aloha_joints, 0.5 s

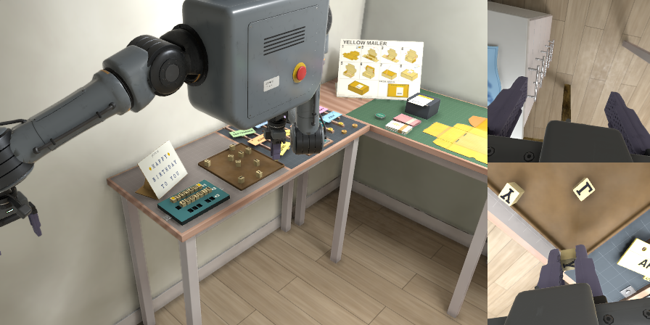R joints -10 -6 44 99 -52 -86 -50, 283 -422 64, 1 0 -100, 84 -54 1, 18. L joints 1 75 -21 96 -72 -17 96, 338 526 185, 0 0 -100, 0 -100 0, 94. Torso joints 746. Base. Camera -710 743 977, 60 -60 -53, -71 -71 0
[0.024, 1.310, -0.365, 1.668, -1.256, -0.292, 1.673, 1.00, -0.175, -0.097, 0.763, 1.723, -0.900, -1.498, -0.865, 0.19, 0.746, 0.000, 0.000, 0.000]

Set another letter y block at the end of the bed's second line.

[0.025, 1.310, -0.365, 1.667, -1.257, -0.292, 1.672, 1.00, -0.304, -0.078, 0.388, 1.840, -0.837, -1.510, -0.699, 0.00, 0.746, 0.000, 0.000, 0.000]
